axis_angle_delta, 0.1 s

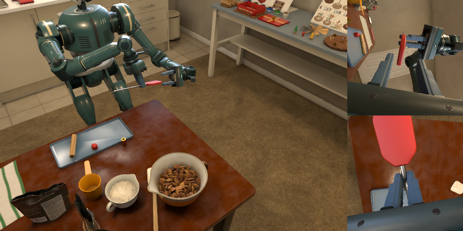R 544 30 215, 26 16 -95, 94 20 29, 9. L 524 171 182, 14 -96 26, -37 19 91, 40. Base. Camera 1492 -476 922, -62 45 -65, 60 80 -1

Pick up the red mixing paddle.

right position: -0.4 1.3 0.9; rotation: -0.38 -0.77 0.51 2.9; gripper: 0.0
left position: 0.0 0.0 0.0
base: 0.0 0.0 0.0
